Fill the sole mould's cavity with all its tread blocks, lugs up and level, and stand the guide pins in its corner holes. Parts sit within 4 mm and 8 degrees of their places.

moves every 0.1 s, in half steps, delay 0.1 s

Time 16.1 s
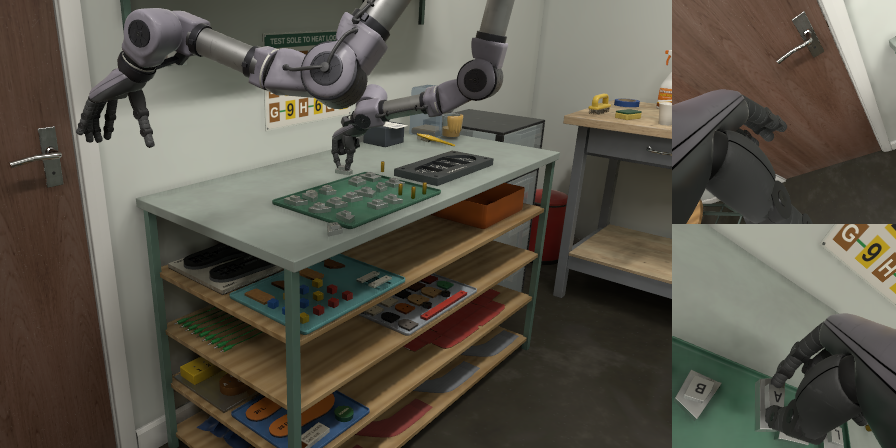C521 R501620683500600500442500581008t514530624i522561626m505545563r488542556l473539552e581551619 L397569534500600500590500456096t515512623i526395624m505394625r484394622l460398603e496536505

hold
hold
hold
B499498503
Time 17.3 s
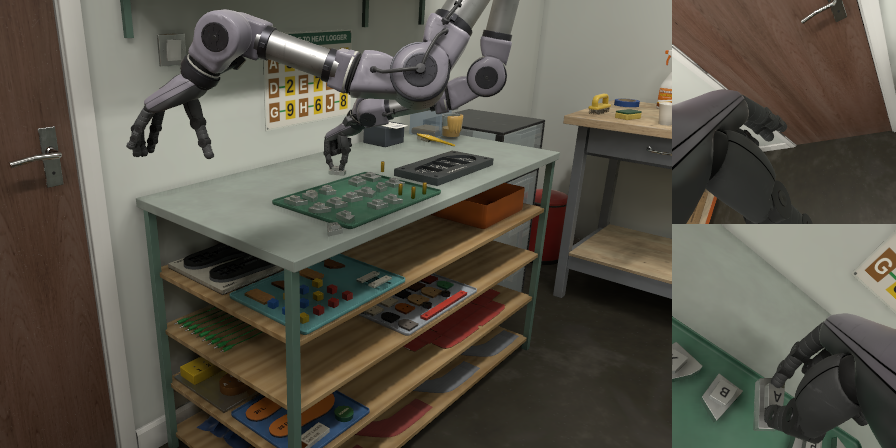C521 R497620679500600500424500565008t515530624i522561626m505545563r488543556l472540551e588551635 L431569509500600500598500479096t515512623i526395624m505394625r484394622l460398603e530536504

B474447574
B477454565
B479460556
B483469544
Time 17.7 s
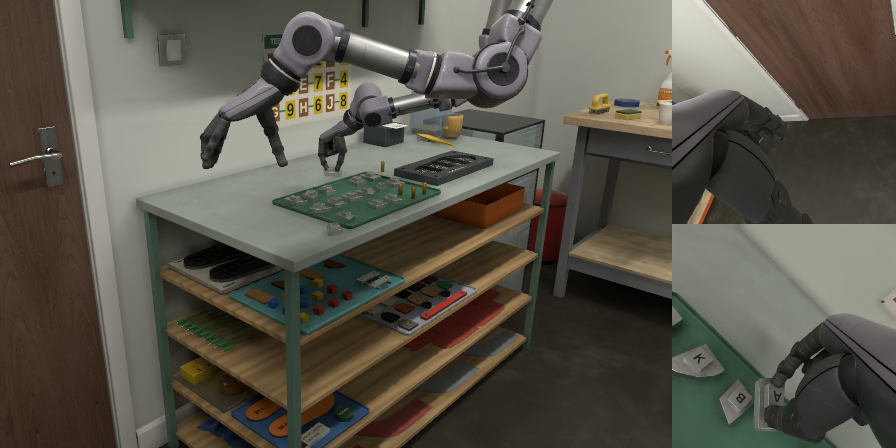C521 R493620675500600499412500548008t515530624i522561626m505545563r488543556l472540551e592551651 L463569496500600500600500499096t515512623i526395624m505394625r484394622l460398603e562536511

B489480528
B495492513
hold
hold
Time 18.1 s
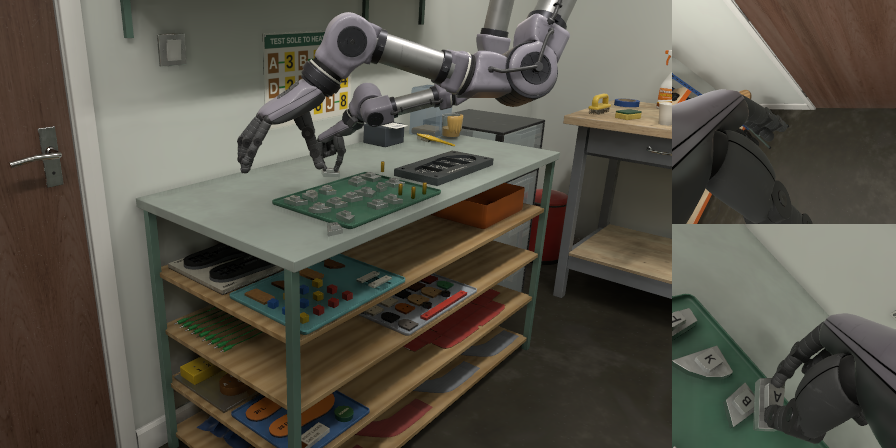C521 R492620674500600499409500542008t515530624i522561626m505545563r488543556l472540551e593551658 L475569493500600500600500506096t515512623i526395624m505394625r484394622l460398603e575536516

hold
hold
hold
hold
R517498514500486500500
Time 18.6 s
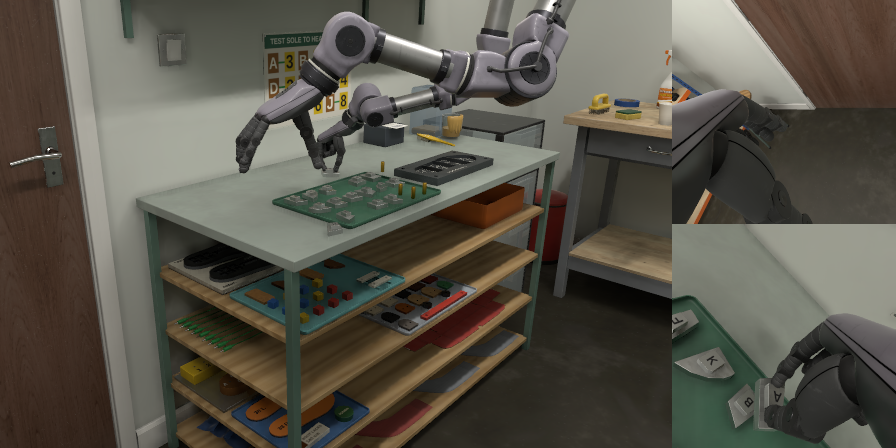C521 R492620673500600499409500542008t515530624i522561626m505545563r488543556l472540551e593551658 L474569492500600500600500506096t515512623i526395624m505394625r484394622l460398603e575536516

R536496530500472500500
R557496546500456500500
R567494554500446500500
R577494563500436500500
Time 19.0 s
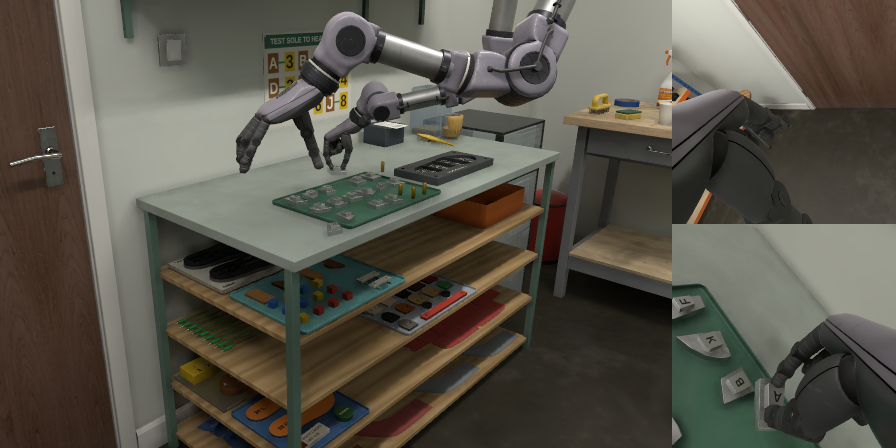C521 R499620679500600499403500525008t515530624i522561626m505545563r488543556l472540551e600552665 L475569492500600500600500506096t515512623i526395624m505394625r484394622l460398603e575536516

R588494572498430501500
R591494573498428501500
R593494573497426500500
R588494570499426498500
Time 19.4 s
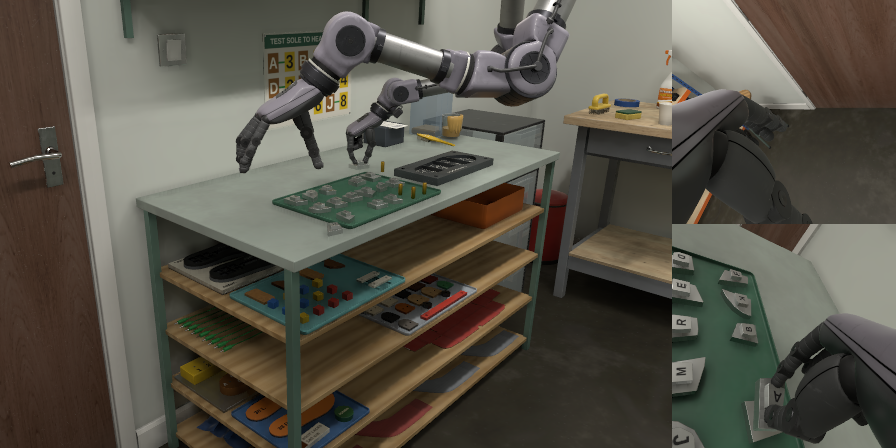C521 R516619692500600500402500478008t515530624i522561626m505545563r488543556l472540551e616546690 L475569492500600500600500506096t515512623i526395624m505394625r484394622l460398603e575536516

R591494573499426498500
R592498574497426500500
R592500574497426500500
R590500576499426498500
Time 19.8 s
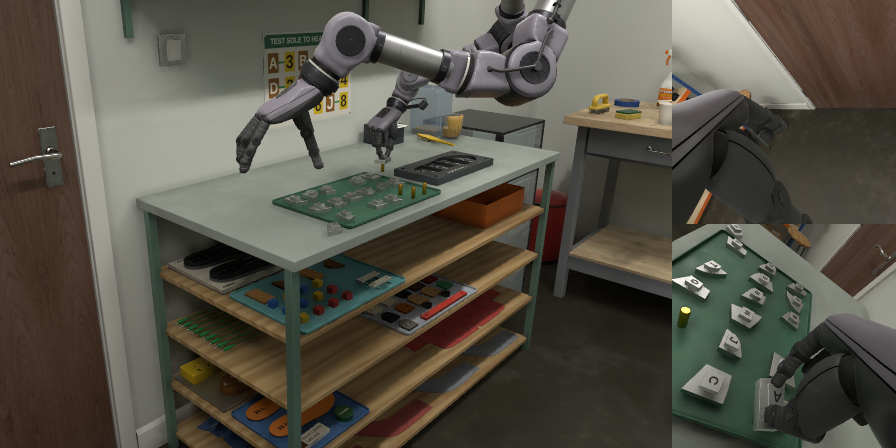C521 R534618706500600500426500433008t515530624i522561626m505545563r488543556l472540551e621530717 L475569492500600500600500506096t515512623i526395624m505394625r484394622l460398603e575536516

R588498572499428498500
R589498574499428498500
R590500576499426498500
R591500573499426498500
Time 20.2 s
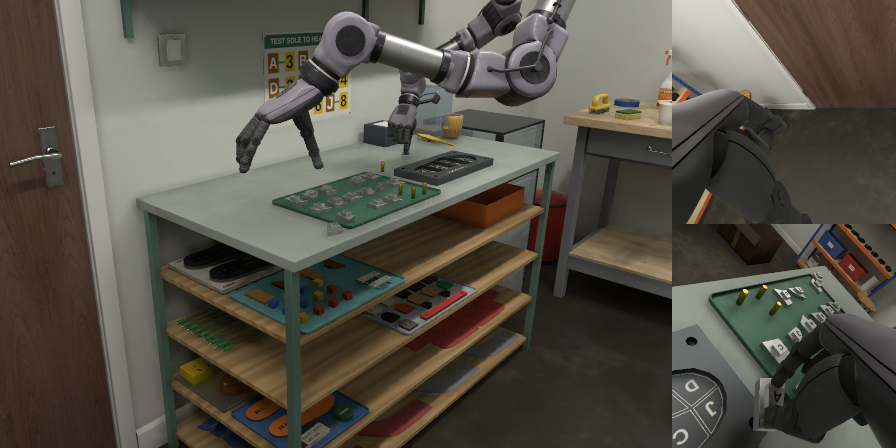C521 R552618721499600500469500405008t515530624i522561626m505545563r488543556l472540551e617518730 L475569492500600500600500506096t515512623i526395624m505394625r484394622l460398603e575536516

R592500574499426498500
R591500573500428497500
R587502568500432497500
R575508560502440499500
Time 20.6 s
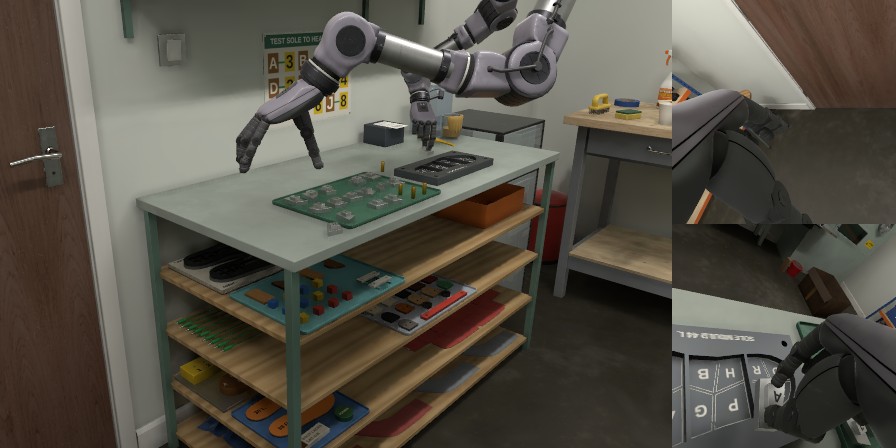C521 R571618736499600499520499402008t515530624i522561626m505545563r488543556l472540551e615515732 L475569492500600500600500506096t515512623i526395624m505394625r484394622l460398603e575536516

R565516552503448497500
R543528535503466497500
R524540519502480499500
R509542508
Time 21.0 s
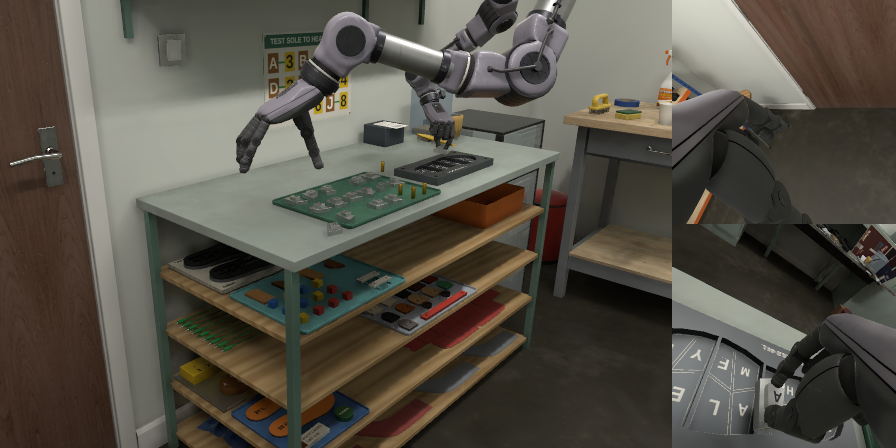C521 R584621746499600499553500415008t515530624i522561626m505545563r488543556l472540551e614518730 L475569492500600500600500506096t515512623i526395624m505394625r484394622l460398603e575536516

R504532502
R501518502
hold
R500500500502500499500
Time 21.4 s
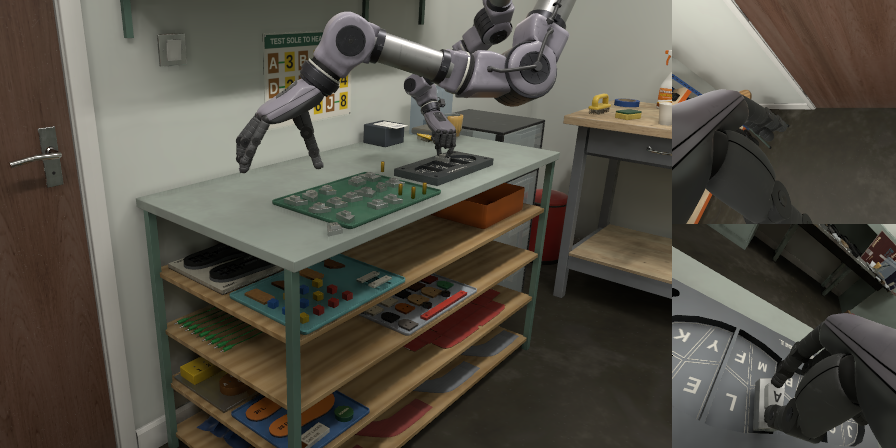C521 R585627746499600499556500417008t515530624i522561626m505545563r488543556l472540551e610525724 L475569492500600500600500506096t515512623i526395624m505394625r484394622l460398603e575536516

hold
hold
hold
R501500502502500499500
R501500502503498500500
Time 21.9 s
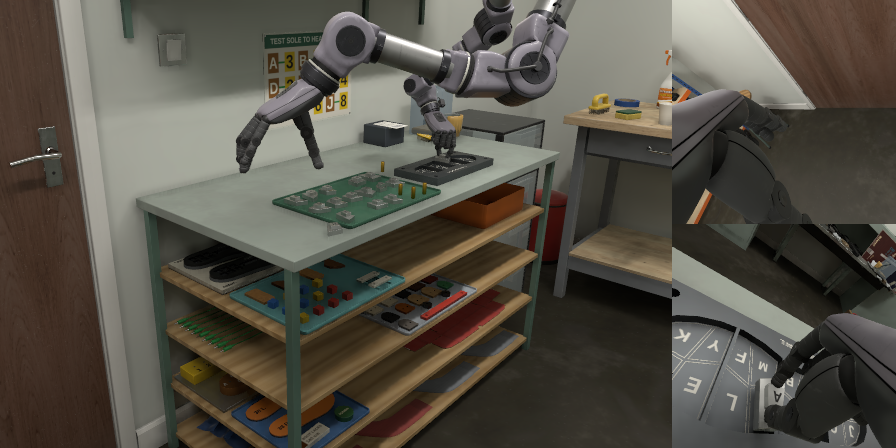C521 R585627746500600499556500417008t515530624i522561626m505545563r488543556l472540551e610525724 L475569492500600500600500506096t515512623i526395624m505394625r484394622l460398603e575536516

R501504502
R500508500
R497510500
R497510500
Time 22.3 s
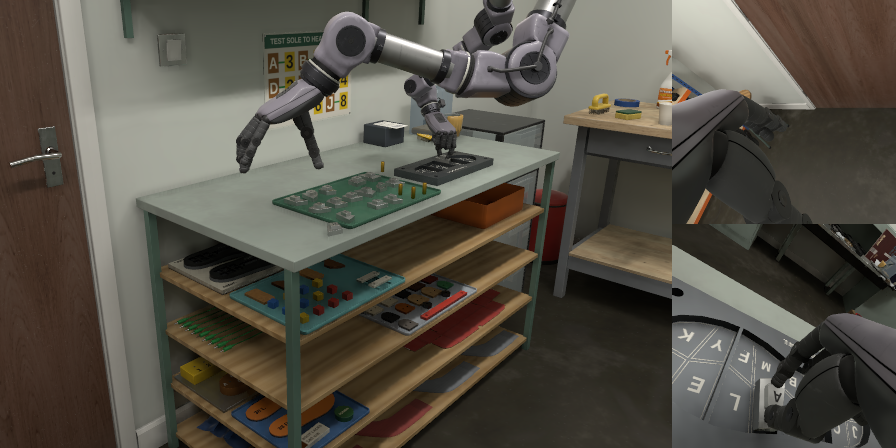C521 R585628747499600501557501418008t515530624i522561626m505545563r488543556l472540551e610526724 L475569492500600500600500506096t515512623i526395624m505394625r484394622l460398603e575536516

R497508500
R497508500
R500506500502500499500
R499506498
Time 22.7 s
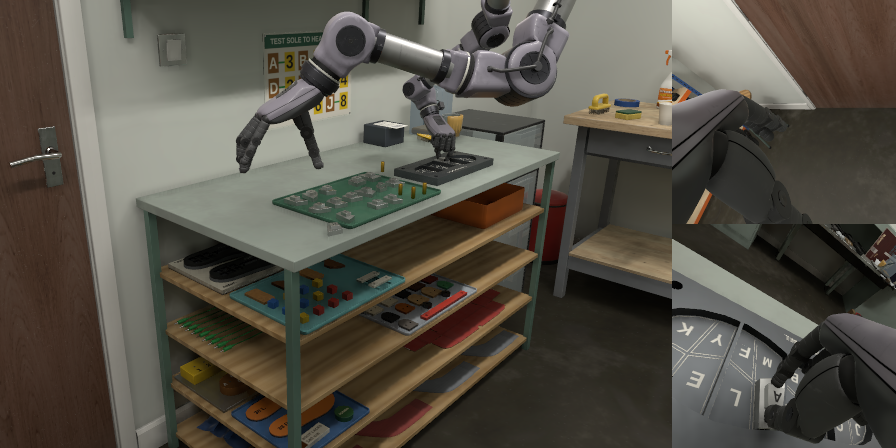C521 R584630747499600501557501418008t515530624i522561626m505545563r488543556l472540551e608527722 L475569492500600500600500506096t515512623i526395624m505394625r484394622l460398603e575536516

R497504500
R494502500
hold
hold
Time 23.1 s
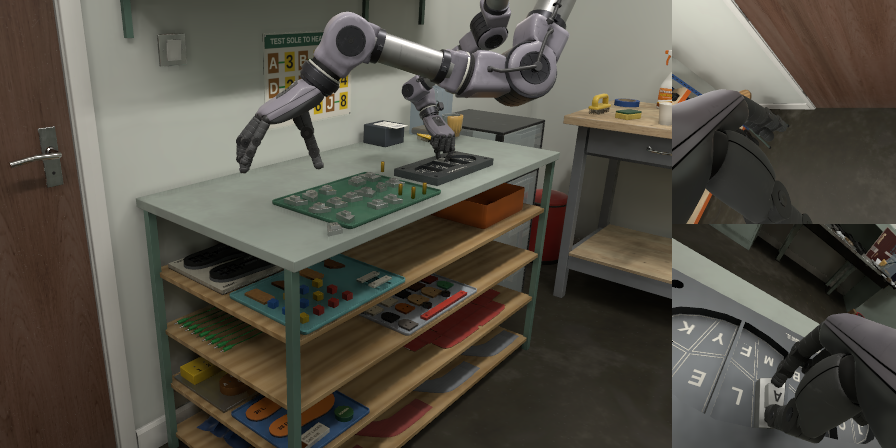C521 R584630747500600501557501418008t515530624i522562626m505545563r488543556l472540551e607528722 L475569492500600500600500506096t515512623i526395624m505394625r484394622l460398603e575536516

Rt501507498i500492498
Rt500502499i500497499
Rt500499500i500501500
hold
Rt500499500i500501500
Rt500499500i500501500
Rt500497500i500503500
Ri500504500
hold
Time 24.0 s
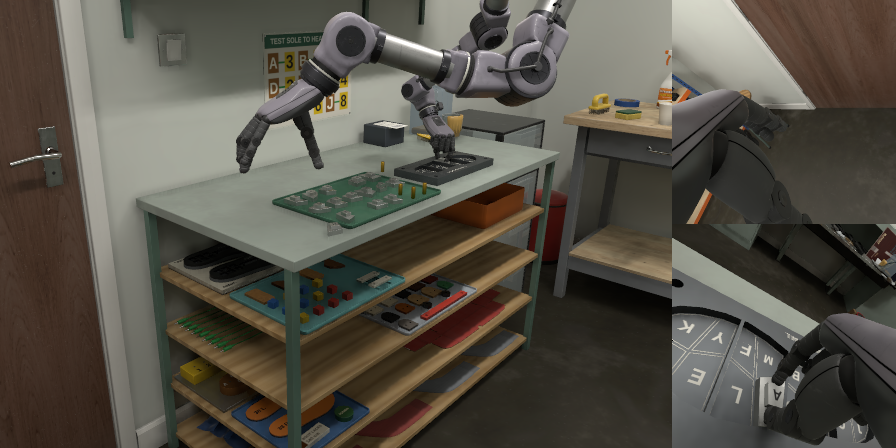C521 R584630747500600501557501418012t515528624i522564626m505545563r488543556l472540551e607528722 L475569492500600500600500506096t515512623i526395624m505394625r484394622l460398603e575536516

Ri500503500
hold
hold
R500496500i500502501
R500484500
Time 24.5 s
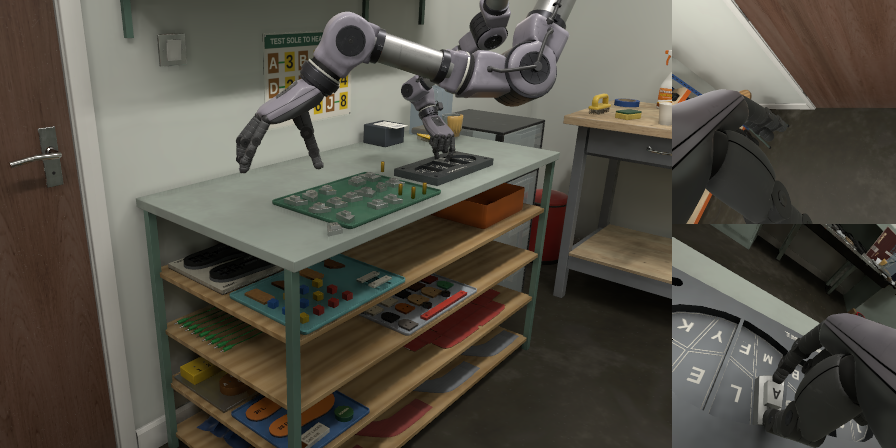C521 R584631747500600501557501418015t515526624i522567625m505545563r488543556l472540551e607528721 L475569492500600500600500506096t515512623i526395624m505394625r484394622l460398603e575536516

R499470498i500500501m500499502r500499502l500499502
R492456488i500498500m500499506r500499505l500499504
R485452470r500499505l500499504
R471464441m500500506r500499506l500499505
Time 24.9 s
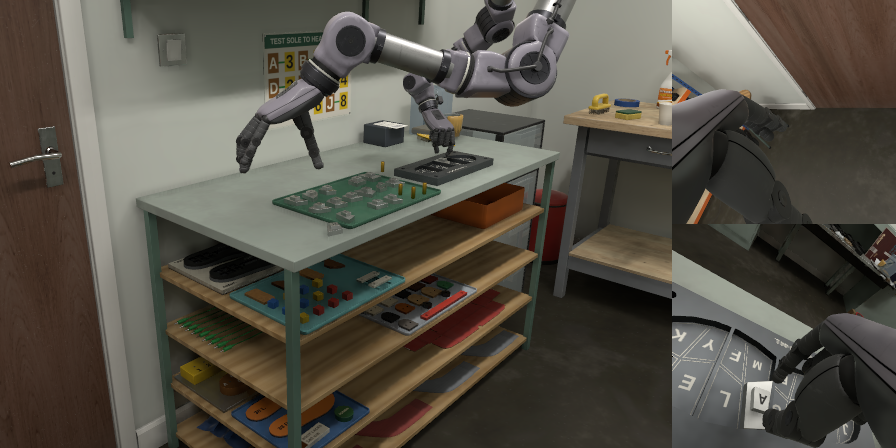C521 R583624745500600502557501418014t515526624i522567626m505544567r488542559l473539554e612523726 L475569492500600500600500506096t515512623i526395624m505394625r484394622l460398603e575536516

R457482416497500500500m500500506r500499505l500499504
R450496404r500499504l500499504
R449500399m500500503
R447500401
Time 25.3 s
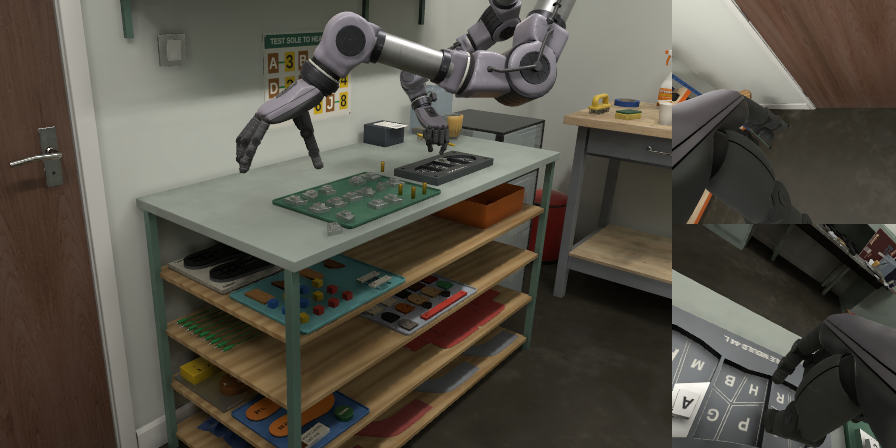C521 R574620728500600501557501418014t515526624i522567626m505544573r489541565l473538559e617522726 L475569492500600500600500506096t515512623i526395624m505394625r484394622l460398603e575536516

R446500399
R448500402
R449500399
R450500401
